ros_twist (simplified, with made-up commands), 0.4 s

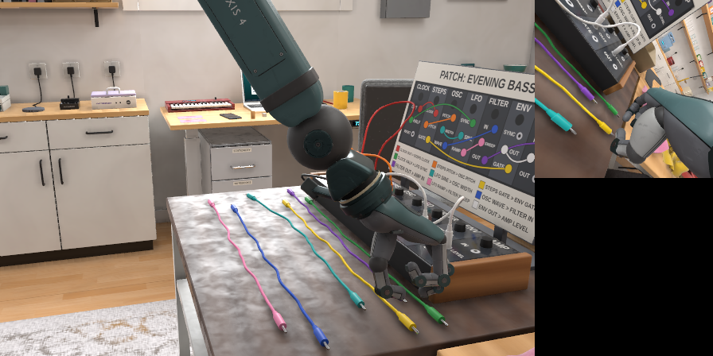R 497 -480 858, -13 -22 -97, 88 -48 0, 8, tips 18 31 106, 18 63 108, 6 43 74. Camera -10 -821 1188, 61 75 -28, 78 -63 -1

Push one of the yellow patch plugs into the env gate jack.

twist: {linear: {x: 0.007, y: 0.023, z: -0.066}, angular: {x: 0.00, y: 0.00, z: 0.02}}
gripper: {position: 0.008}
thumb: {thumb_x: 0.000, thumb_y: 0.000, thumb_z: 0.000}
index: {index_x: 0.000, index_y: 0.000, index_z: 0.000}
middle: {middle_x: 0.000, middle_y: 0.000, middle_z: 0.000}
